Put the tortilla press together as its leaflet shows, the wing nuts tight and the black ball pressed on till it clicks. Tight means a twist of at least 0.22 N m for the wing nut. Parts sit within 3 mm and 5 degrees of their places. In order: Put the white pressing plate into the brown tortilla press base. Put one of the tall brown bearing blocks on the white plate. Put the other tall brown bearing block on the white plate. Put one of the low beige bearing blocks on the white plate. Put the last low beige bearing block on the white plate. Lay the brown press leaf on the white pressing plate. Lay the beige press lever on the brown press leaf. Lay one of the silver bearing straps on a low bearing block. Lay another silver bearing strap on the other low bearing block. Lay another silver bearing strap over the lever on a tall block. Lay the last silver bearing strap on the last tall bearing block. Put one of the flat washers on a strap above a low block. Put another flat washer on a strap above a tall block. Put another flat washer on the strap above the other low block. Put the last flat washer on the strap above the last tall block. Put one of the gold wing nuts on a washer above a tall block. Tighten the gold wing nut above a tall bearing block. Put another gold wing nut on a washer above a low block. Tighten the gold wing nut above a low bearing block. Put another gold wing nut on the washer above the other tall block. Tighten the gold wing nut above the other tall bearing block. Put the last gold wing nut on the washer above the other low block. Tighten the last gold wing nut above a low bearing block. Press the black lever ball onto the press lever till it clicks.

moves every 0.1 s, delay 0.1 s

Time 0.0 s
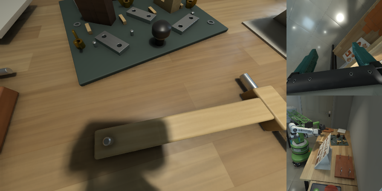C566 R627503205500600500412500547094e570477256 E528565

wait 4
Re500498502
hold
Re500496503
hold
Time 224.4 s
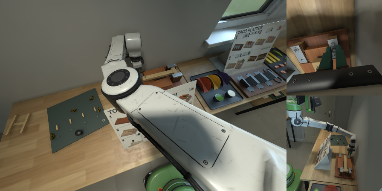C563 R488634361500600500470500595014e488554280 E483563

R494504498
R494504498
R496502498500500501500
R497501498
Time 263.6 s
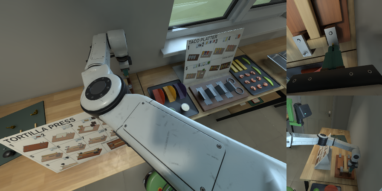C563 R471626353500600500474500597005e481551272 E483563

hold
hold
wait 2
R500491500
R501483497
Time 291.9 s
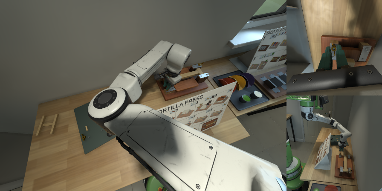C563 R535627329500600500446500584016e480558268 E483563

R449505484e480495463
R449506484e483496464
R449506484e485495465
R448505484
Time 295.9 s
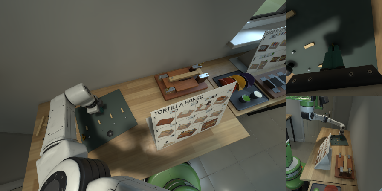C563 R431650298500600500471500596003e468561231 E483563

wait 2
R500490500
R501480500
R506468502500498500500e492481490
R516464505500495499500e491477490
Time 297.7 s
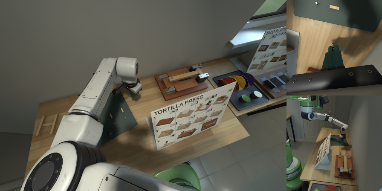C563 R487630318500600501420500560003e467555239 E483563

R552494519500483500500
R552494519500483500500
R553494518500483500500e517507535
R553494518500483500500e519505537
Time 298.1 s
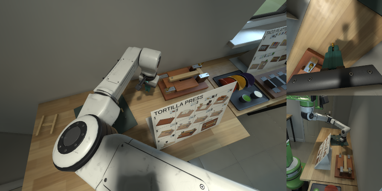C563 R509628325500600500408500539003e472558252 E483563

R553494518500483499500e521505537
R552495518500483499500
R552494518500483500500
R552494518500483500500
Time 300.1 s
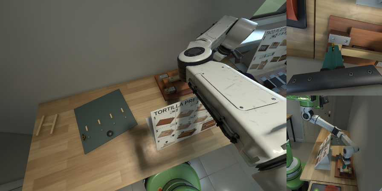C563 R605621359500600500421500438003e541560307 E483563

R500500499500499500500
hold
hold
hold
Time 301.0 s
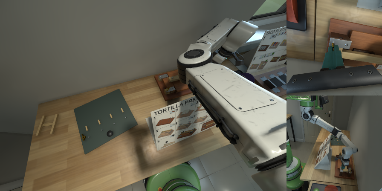C563 R607622357500600500422500437003e541561307 E483563

hold
R501499500
hold
hold
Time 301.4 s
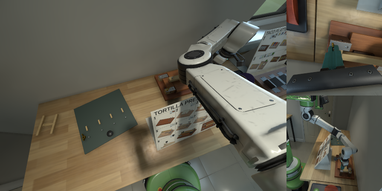C563 R608622356500600499422500437003e542562306 E483563

hold
R500500500
R500501500
R500502500
R500503500
R500503500
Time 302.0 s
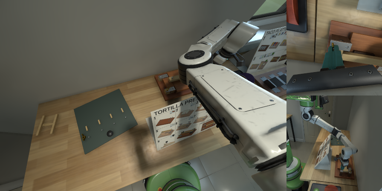C563 R608623356500600499422500437003e542562306 E483563

R500503499
R500503499
R500503500
R500503500
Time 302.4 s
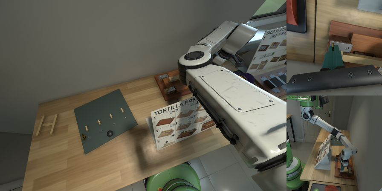C563 R608624356500600500422500437003e542562306 E483563

hold
R500501499
hold
hold
R500500500500524500500e499494502
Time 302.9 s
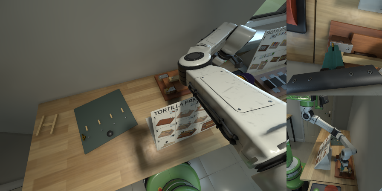C563 R608625356500600500422500437003e542563306 E483563

R500500500500547500500
R500500500500556500500
R500500500500557500500e498492503
R500500500500557500500
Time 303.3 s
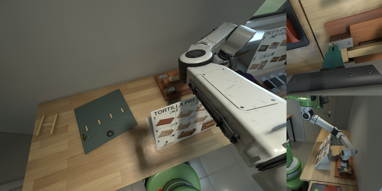C563 R608625356500600500401500486003e542561307 E483563

R499500500499557500500
R499500500500557500500e499492503
R499500500500557500500
R499500500500557501500
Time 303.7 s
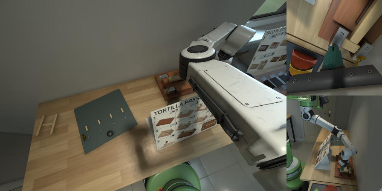C563 R608625356500600500423500563003e541558308 E483563

R499500500500558501500e500493502
R499500500500558500500
R499500500500553500540
R499500500501534500540
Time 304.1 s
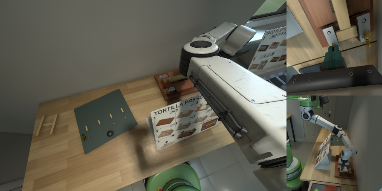C563 R608625356500600500495500600003e541555309 E483563

R499500501501513500540
R499500501500502501540
R499500501500500501540
R500500499500500500500
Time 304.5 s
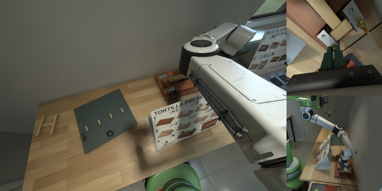C563 R608625356499600500526500597013e541555309 E483563

hold
hold
hold
hold
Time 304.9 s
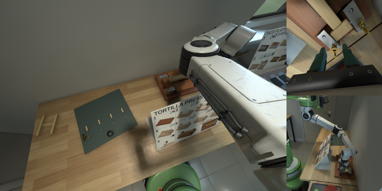C563 R608626356499600500526500597044e541555309 E483563

R502499499
R508499494e503497501
R514499488e506497502
R514500484
R510500483
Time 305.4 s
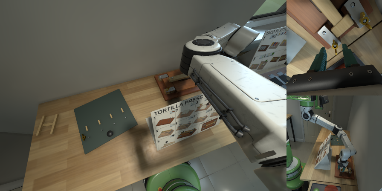C563 R611625353499600500526500597044e542554309 E483563

R502500481
R494499480
R483500485
R475500494
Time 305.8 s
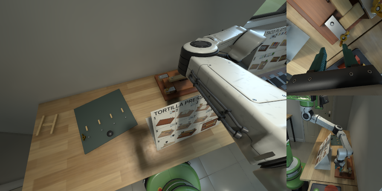C563 R613625346500600500526500597044e540555308 E483563

R470500504
R471500511
R481500518
R495500521e506494504
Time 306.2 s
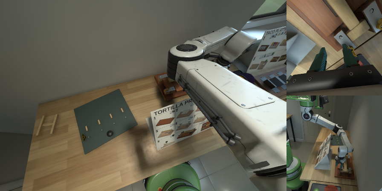C563 R601626346499600500526500597043e530556306 E483563

R505500520
R512500516
R525499506
R533499496
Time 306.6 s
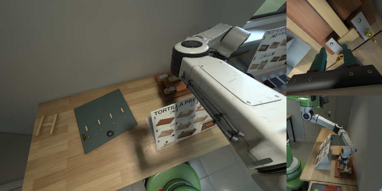C563 R602625354499600500526501597043e535554308 E483563

R531500488
R520500484
R506500480
R496500478
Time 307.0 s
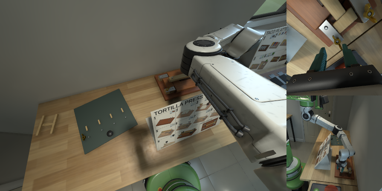C563 R613625351499600500525500597044e543555309 E483563

R487500483e480500496
R479500492e478498496
R471500502
R468500510
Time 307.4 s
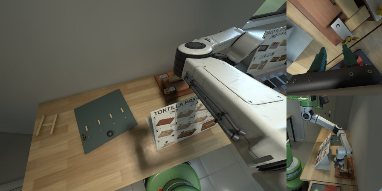C563 R609626344500600500526500597044e535556308 E483563

R476500516
R490500520
R503500520
R510499518
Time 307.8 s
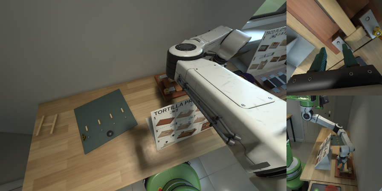C563 R600626350500600500526500597043e531556306 E483563

R522499509
R532500499
R531500491e521498504
R523500485
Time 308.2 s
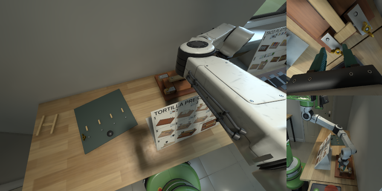C563 R608626354499600500525500597044e540555309 E483563

R510499481
R500500478
R490500482
R482500488
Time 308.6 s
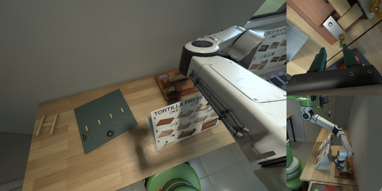C563 R613626347499600501526500597044e541555309 E483563

R472500499
R466500508
R473500515e485495498
R487500518
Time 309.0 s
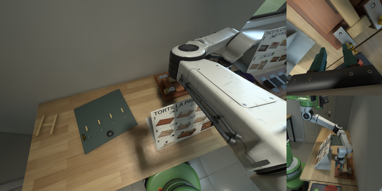C563 R603626345500600500526500597044e531557306 E483563

R500500520
R508500519
R520500513
R529500503
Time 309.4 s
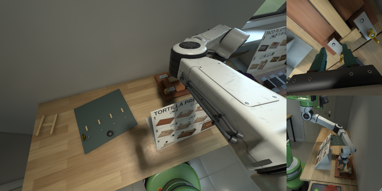C563 R601626353499600500526501597043e534555308 E483563

R531500493
R527500486
R515500481
R502499478e490501498
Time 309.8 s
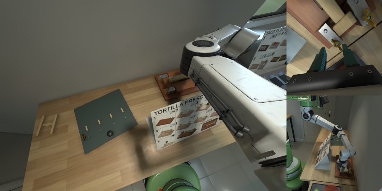C563 R612626352499600500525500597044e543555309 E483563

R492499481e483500497
R485500486e480501496
R474500496e475500495
R466500505
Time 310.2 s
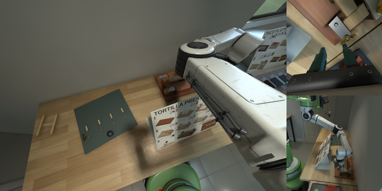C563 R610627344500600501526499597044e537556308 E483563

R474500512
R488499514
R498494510
R500489505
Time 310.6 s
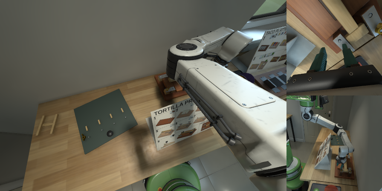C563 R601627348500600500526500597043e531555307 E483563

R507491507
R515496513500500500485
R518499516
R517499515
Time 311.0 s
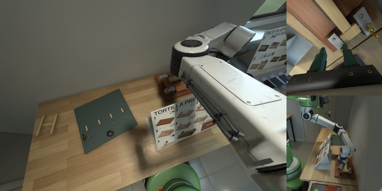C563 R604624352499600500526501597044e535554308 E483563

R511499509
R504500503
hold
hold
